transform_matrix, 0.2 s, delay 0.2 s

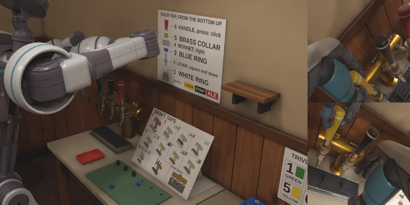R 493 213 314, 0 0 -100, 95 -30 0, 56, tips 22 20 153, 34 96 155, 9 96 155. L 634 308 353, 0 0 -100, -82 57 0, 20, tips 22 -34 153, 34 -75 154, 9 -75 154. Camera -506 -1230 947, 66 65 -37, 70 -71 0
right matrix: 0.304 0.953 0.004 0.493 0.953 -0.304 0.004 0.213 0.005 0.003 -1.000 0.314; gripper: 0.056; thumb: 0.022 0.020 0.153; index: 0.034 0.096 0.155; middle: 0.009 0.096 0.155
left matrix: -0.572 -0.820 -0.001 0.634 -0.820 0.572 0.002 0.308 -0.001 0.002 -1.000 0.353; gripper: 0.020; thumb: 0.022 -0.034 0.153; index: 0.034 -0.075 0.154; middle: 0.009 -0.075 0.154

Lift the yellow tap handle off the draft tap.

right matrix: 0.305 0.952 0.005 0.493 0.952 -0.305 0.004 0.213 0.005 0.003 -1.000 0.314; gripper: 0.055; thumb: 0.022 0.021 0.153; index: 0.034 0.095 0.155; middle: 0.009 0.096 0.154
left matrix: -0.572 -0.820 0.000 0.634 -0.820 0.572 0.002 0.307 -0.001 0.001 -1.000 0.356; gripper: 0.005; thumb: 0.024 -0.055 0.148; index: 0.032 -0.064 0.152; middle: 0.008 -0.066 0.151
